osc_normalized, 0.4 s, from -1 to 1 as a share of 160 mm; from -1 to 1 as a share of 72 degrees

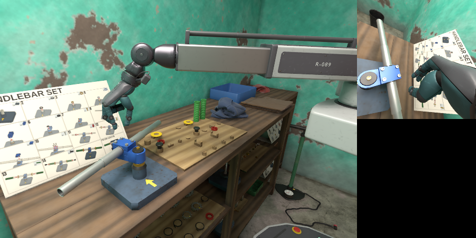R 463 697 172, 1 -13 -99, 28 95 -12, 23, tips 15 27 122, 24 66 123, 6 65 122, -8 31 74, -18 31 66. Base. Camera -169 892 433, 78 -52 -36, -55 -83 2

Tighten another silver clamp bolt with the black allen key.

[0.119, 0.080, -0.205, -0.022, 0.018, -0.227, 0.23, 0.000, 0.000, 0.000, -0.001, 0.018, 0.001, 0.001, 0.017, 0.001, 0.000, 0.005, 0.016, -0.002, 0.005, 0.010, 0.000, 0.000, 0.000]
